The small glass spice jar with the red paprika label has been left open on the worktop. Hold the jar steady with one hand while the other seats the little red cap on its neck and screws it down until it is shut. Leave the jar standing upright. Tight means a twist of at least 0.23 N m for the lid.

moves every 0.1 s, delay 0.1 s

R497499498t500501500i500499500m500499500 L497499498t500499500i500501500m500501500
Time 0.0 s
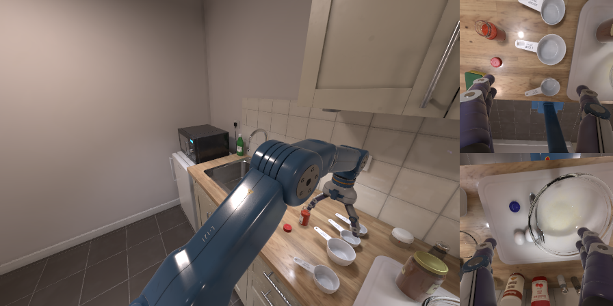C522 R649605267500600500442500582126t500425646i512574647m488574647e579530217 L583605358500600500558500418126t500575645i512426647m488426647e514530309

R496498500501501501500t500512500i500488500m500488500 L498498501t500488500i500512500m500512500
R492500502501503504500 L498500504501499499500i500512500m500512500
R487501505501506508500t500510499i500490499m500490499 L497502509502498498500t500490500i500511500m500511500
R482501507502508512500t500507499i500490499m500490499 L496503514502497497500t500493500i500511500m500511500
R478503508502510514500t500506500i500489500m500489500 L495504519502495497500t500494500i500511500m500511500
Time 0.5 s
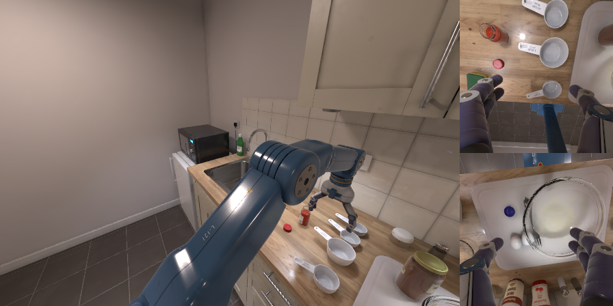C522 R646604269492600502448494585105t500438646i512560647m488560647e580531218 L584606362502600501559500420106t500562646i512440647m488440647e514530311

R475505508502511516500t500506500i500488500m500488500 L495506523503494496500t500494500i500511500m500511500
R473507507502511516500t500506500i500488500m500488500 L494508525503494496500t500494500i500511500m500511500
R473508507502511517500t500507500i500495500m500495500 L494509527503494496500t500493500i500511500m500511500
R473508507502511517500t500508500i500495500m500495500 L494510526504494496500t500492500i500511500m500511500
R473509507502511517500t500509500 L494512525504494496500t500491500i500505500m500505500
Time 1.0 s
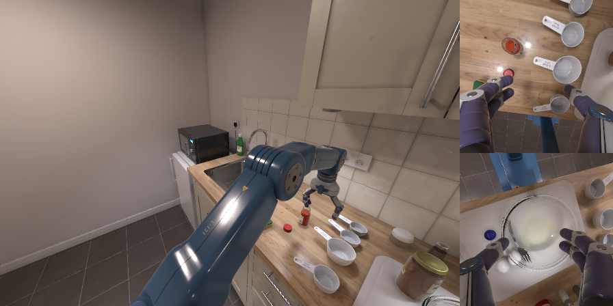C522 R636604277468594512470478593080t500448646i512545647m488545647e584538221 L582610376508599506568499426078t500552646i512457647m488457647e512535318

R473509507501511517500t500500501i500497500m500497500 L494514524503494496500t500491500i500505500m500505500
R473509507501512518500t500509500i500489499m500489499 L494516523503493496500t500491500
R473509508502512518500t500503500i500499500m500499500 L494518520503494497500t500492500
R473509508502511517500t500503499 L494518515503495498500t500498499i500505499m500505499
R474509507502511516500t500500499 L494517509502496498500t500490498i500511498m500511498
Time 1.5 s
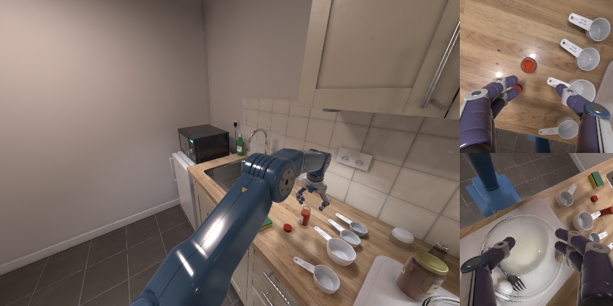C522 R627604285448582526497469595065t500457646i512539646m488539646e587542221 L582617391514598514575498434059t500539646i512463647m488463647e511542325

R476507508502511516500 L493516504501497499500t500495499i500503499m500503499
R479506506502509514500 L492515500501498500500t500499500i500497500m500497500
R483506503501507510500 L492515497500498500500i500494501m500494501
R487505500500504507500 L492512495499499501500
R490504497500502504500 L491509494
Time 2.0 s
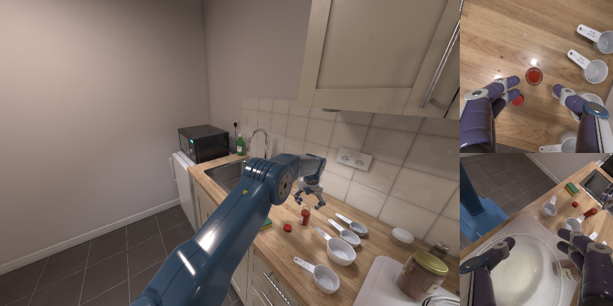C522 R620605292438569538519466592068t500457645i512542647m488542647e587543222 L583622396517597518578498438054t500536645i512465646m488465646e512546328

hold
Lt500501500
hold
hold
R491504495 L489509490
hold
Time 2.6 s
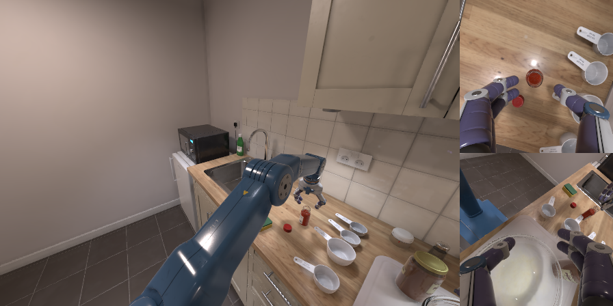C522 R620605292438568539520466592068t500457645i512542647m488542647e587543222 L583621397518597519578498438056t500537645i512464647m488464647e512547328

R491503495 L489508490
hold
R492504495
hold
L490511491t500495500i500505500m500505500
L491518491
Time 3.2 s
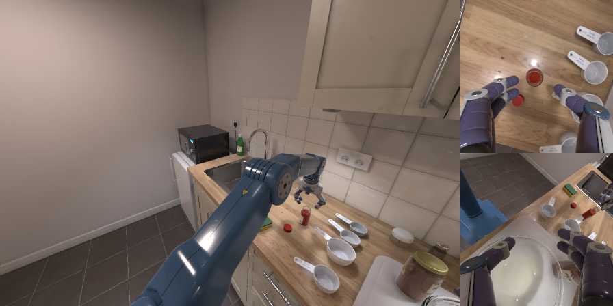C522 R620604292438568539520466592068t500457645i512542647m488542647e587542221 L583621397517597518578498438056t500537645i512464647m488464647e512546328

L492525492t500495500i500505500m500505500
L492530493t500495500i500505500m500505500
L492531493t500495500i500505500m500505500
L491526493498500502500t500495500i500505500m500505500
L491519492t500495500i500505500m500505500
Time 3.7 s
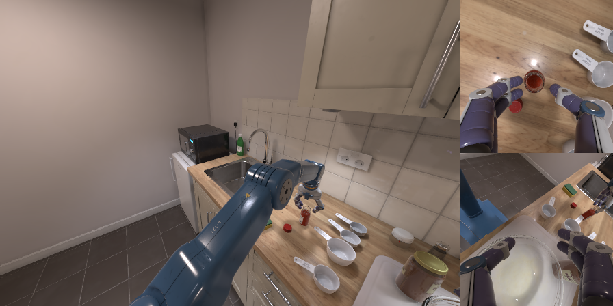C522 R620604292438568539520466592068t500457645i512542647m488542647e587542221 L584630397517597518578498438041t500530645i512471647m488471647e514551329

L489515490t500495500i500505500m500505500
Lt500495500i500505500m500505500
Lt500495500i500505500m500505500
L488510489497500503500t500496500i500505500m500505500
Lt500499500i500501500m500501500
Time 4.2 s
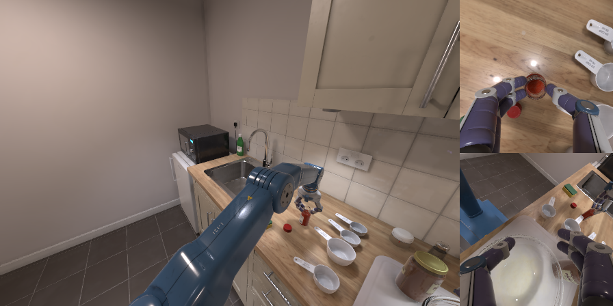C522 R620604292438568539520466592068t500457645i512542647m488542647e587542221 L585632398518597518578497438028t500523645i512477647m488478647e514553330

Lt500495498i500504498m500503498
Lt500490496i500508497m500507497
Lt500486495i500511496m500510497
Lt500488496
Lt500488496
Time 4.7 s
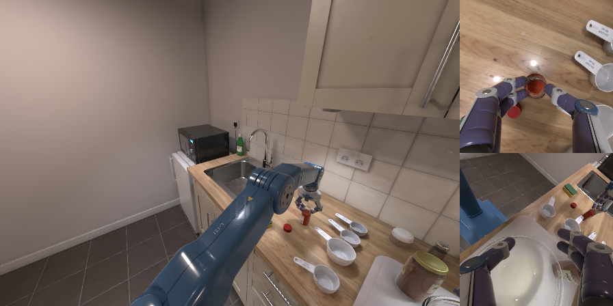C522 R620604292438568539520466592068t500457645i512542647m488542647e587542221 L585632399518597518578497438025t500521645i512479646m488480646e515554330

R491504497500501503500 L487506487
R489504500500503506500 L487497487
R486504504501506509500 L488485483498501503500
R483503508502509511500 L489473478498503503500
R481502511503511513500 L490467471498505502500
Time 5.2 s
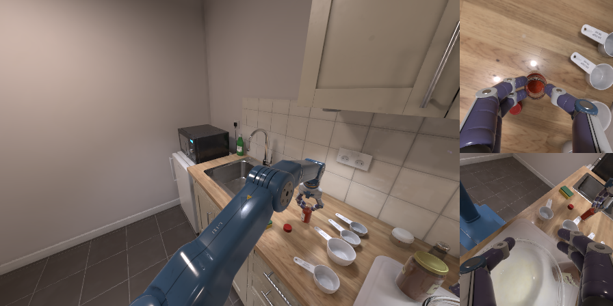C522 R618605294436564542526466590068t500457645i512542647m488542647e587543221 L585626398518597518578497437025t500521645i512479646m488480646e514551328

R481502513504511514500 L491466464499507502500
R483502514504511514500 L493470459499507501500
R484502516504511514500 L496473456499507501500
R483502516504511514500 L497479452499508502500
R483502516504512514500 L498484450499508501500
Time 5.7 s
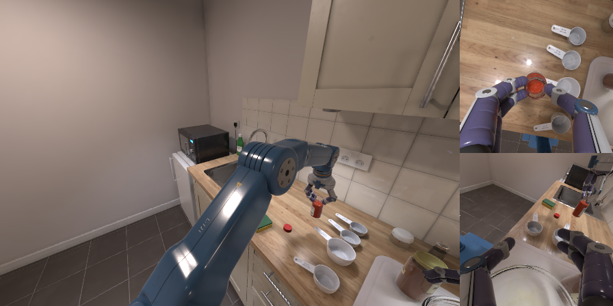C522 R610606303432544559551471581068t500457645i512542647m488542647e586543223 L586604382521596518570498429025t500521645i512479646m488480646e508531318

R484502516504512513500 L499486449499508500500
R484502516504511513500 L500487449499508500500
R484503516504511514500 L501490448499508500500
R485504516504511514500 L502494448499508500500
R485504517504511514500 L502497449499508500500
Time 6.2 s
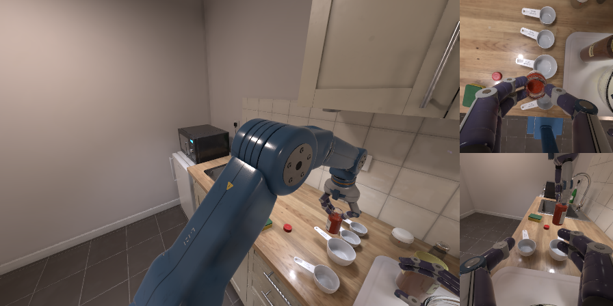C522 R602607313438523575573483566068t500457645i512542647m488542647e583543227 L588598356522596514559498419025t500521645i512479646m488480646e506518300

R486503516503511513500 L501499454499507500500
R487503513503509511500 L500500462499506500500
R489502509502506508500 L500500471499505500500
R493500505501504504500 L500500482
hold
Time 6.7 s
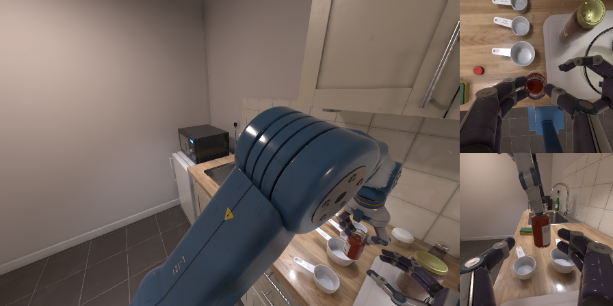C522 R596609321448506585586498552068t500457645i512542647m488542647e579545234 L589598334523597512549499413025t500521645i512479646m488480646e507514282

L499499497
hold
hold
hold
hold
R497498498 L498498497
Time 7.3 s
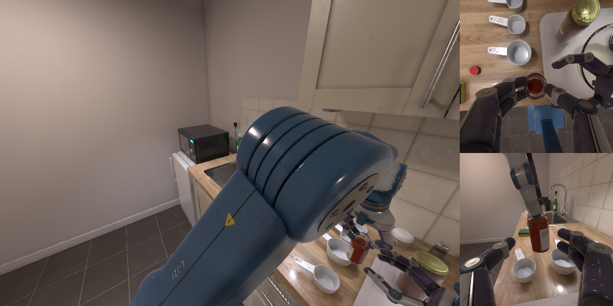C522 R596609322450505586587499550068t500457645i512542647m488542647e578545234 L589598333523597511549498413025t500521645i512479646m488480646e507514281

hold
hold
R497499500t500501500i500499500m500499500
R495499506t500505500i500495500m500495500
R492499513
R489499518t500505500i500495500m500495500
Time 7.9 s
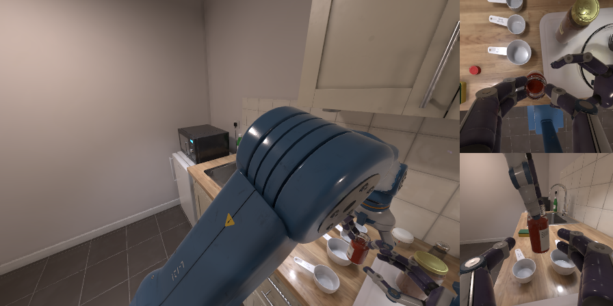C522 R595609323450505586587499550065t500458645i512541647m488541647e577545235 L589598332523597511549498413025t500521645i512479646m488480646e507514280

R488499519t500505500i500495500m500495500
R489499514t500505500i500495500m500495500
R491499508501500501500t500505500i500495500m500495500
R494499503t500504500i500495500m500495500 L499498497
Rt500504500i500495500m500495500
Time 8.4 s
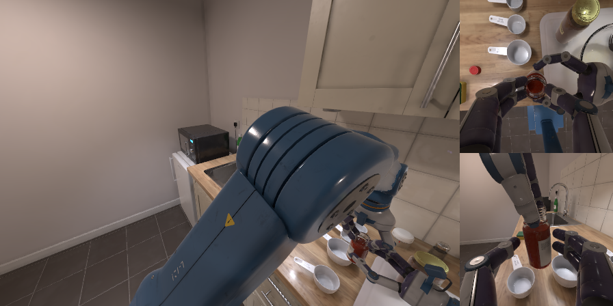C522 R591610331450505586586499550050t500466645i512533647m488533647e573548240 L589598332524597511549498413025t500521645i512479646m488480646e507514280

R497498499t500504500i500495500m500495500
Rt500504500i500495500m500499500
Rt500504500i500495500m500501500
Rt500504500i500501500
Rt500500501i500499499m500499499
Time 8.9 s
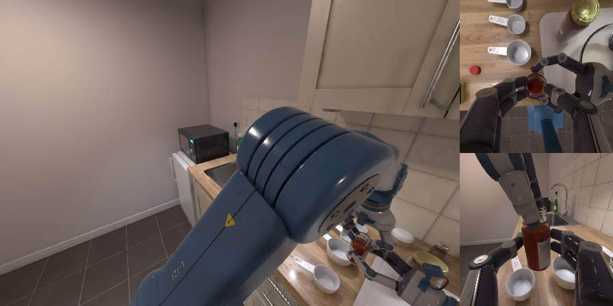C522 R591610332450505586587500550040t500472645i512528647m488530647e573548240 L589598332523597511549498413025t500521645i512479646m488480646e507514280

Rt500509497i500490497m500491498
Rt500519493i500481495m500483496 Lt500491497i500508498m500507498
Rt500526489i500477493m500479494 Lt500497499i500503499m500502499
L498498498t500501500i500499500m500499500
Rt500525490i500477493m500480494 Lt500503500i500497500m500497500
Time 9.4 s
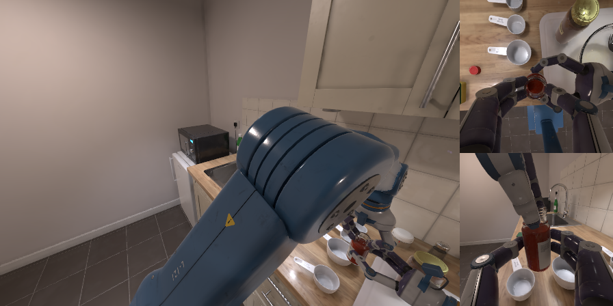C522 R591610332450505586587500550036t500474645i512527646m488527646e573548240 L589598332523597511549498413025t500521645i512478647m488480646e507514280

Lt500505500i500495500m500495500
Lt500512500i500489500m500487500
Lt500510500i500491500m500490500
hold
Lt500502500i500498500
